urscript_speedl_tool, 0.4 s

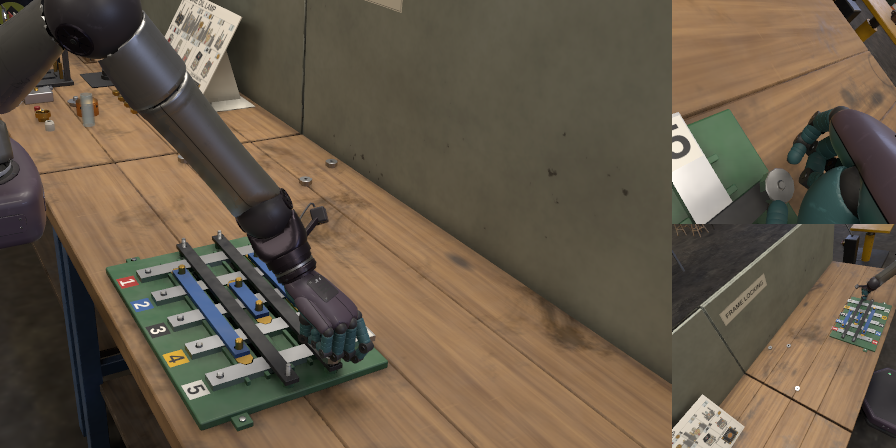R 26 661 883, 0 100 0, 85 0 -53, 21, tips 17 22 106, 17 72 108, 6 44 74, -10 40 66, -21 39 59. Base. Camera 702, 2 45 89, 100 -5 0

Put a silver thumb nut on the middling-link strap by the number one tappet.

speedl(in_tool([0.110, -0.084, -0.035, 0.00, 0.00, -0.26]), a=5)
rq_move(190)
set_thumb([0.000, -0.007, 0.000])
set_index([0.000, 0.005, 0.000])
set_middle([0.000, 0.000, 0.000])
set_ring([0.000, 0.000, 0.000])
set_little([0.000, 0.000, 0.000])
set_base([0.000, 0.000, 0.000])
